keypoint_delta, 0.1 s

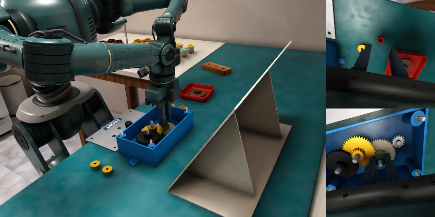R -24 429 702, -1 100 1, 54 0 84, 17. L -8 410 927, 0 100 0, 54 0 84, 38. Base. Camera 487, -3 49 87, 100 7 0

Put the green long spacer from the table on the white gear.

R500502500502499504498499496 L500506500 B500500500
